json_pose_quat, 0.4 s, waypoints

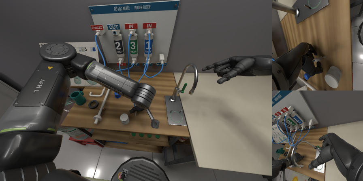R 525 -158 244, -28 81 -52, 95 15 -28, 72, tips 15 -12 123, 15 106 124, 6 44 74, -10 40 66, -21 39 60. L 406 130 24, -11 61 -79, -74 48 47, 15, tips 17 -26 106, 17 -68 107, 6 -43 74, -10 -41 66, -22 -40 59. Base. Head 18 39. Camera 175 25 482, 61 24 -75, 30 -95 -6
{"right": {"position": [0.525, -0.158, 0.244], "rotation": [0.442, -0.615, -0.617, -0.213], "gripper": 0.072, "thumb": [0.015, -0.012, 0.123], "index": [0.015, 0.106, 0.124], "middle": [0.006, 0.044, 0.074], "ring": [-0.010, 0.040, 0.066], "little": [-0.021, 0.039, 0.060]}, "left": {"position": [0.406, 0.130, 0.024], "rotation": [0.082, -0.398, 0.858, 0.315], "gripper": 0.015, "thumb": [0.017, -0.026, 0.106], "index": [0.017, -0.068, 0.107], "middle": [0.006, -0.043, 0.074], "ring": [-0.010, -0.041, 0.066], "little": [-0.022, -0.040, 0.059]}, "base": [0.000, 0.000, 0.000], "head": [0.312, 0.682]}

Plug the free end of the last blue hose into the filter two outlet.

{"right": {"position": [0.525, -0.157, 0.244], "index": [0.016, 0.106, 0.124], "middle": [0.006, 0.043, 0.074], "little": [-0.022, 0.039, 0.060]}, "left": {"position": [0.408, 0.137, 0.020], "rotation": [0.085, -0.400, 0.858, 0.311], "index": [0.018, -0.069, 0.107], "little": [-0.021, -0.040, 0.059]}}
